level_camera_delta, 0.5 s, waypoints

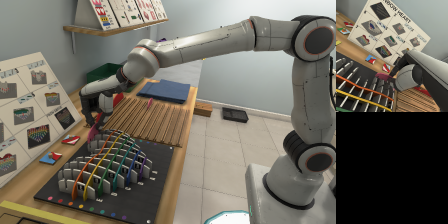R -197 386 597, -8 100 3, -96 -8 28, 0, tips 22 58 176, 23 77 178, 9 64 89, -14 61 80, -31 59 72. Base. Camera 1302, 5 46 89, 99 -12 0

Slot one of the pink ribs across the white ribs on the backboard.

R500529500500500500501t501512496i502488495m500500500r500500500l501500501 B500500500
